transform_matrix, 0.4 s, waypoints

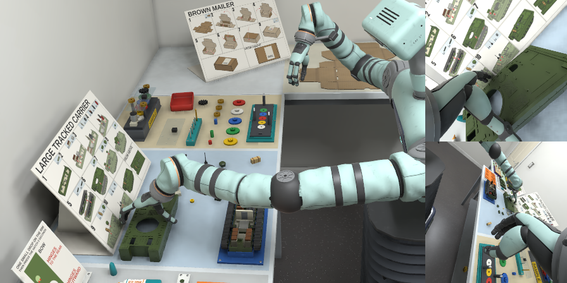R 392 -350 202, 0 0 -100, 53 85 0, 26, tips 12 20 104, 18 59 105, 4 59 106. L 777 152 32, 0 0 -100, -100 0 0, 81, tips 13 28 92, 18 -107 93, 3 -107 93. Base. Camera 384 1183 919, 17 -84 -52, -99 -14 -9
right matrix: -0.848 0.530 -0.001 0.392 0.530 0.848 0.000 -0.350 0.001 0.000 -1.000 0.202; gripper: 0.026; thumb: 0.012 0.020 0.104; index: 0.018 0.059 0.105; middle: 0.004 0.059 0.106
left matrix: -0.005 -1.000 0.001 0.777 -1.000 0.005 -0.001 0.152 0.001 -0.001 -1.000 0.032; gripper: 0.081; thumb: 0.013 0.028 0.092; index: 0.018 -0.107 0.093; middle: 0.003 -0.107 0.093
base: 0.000 0.000 0.000

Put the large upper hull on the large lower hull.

right matrix: -0.848 0.530 -0.001 0.392 0.530 0.848 -0.001 -0.350 0.000 -0.001 -1.000 0.202; middle: 0.004 0.059 0.105
left matrix: -0.005 -1.000 0.003 0.778 -1.000 0.005 -0.002 0.152 0.002 -0.003 -1.000 0.028; thumb: 0.013 0.027 0.093; index: 0.018 -0.105 0.094; middle: 0.003 -0.106 0.094
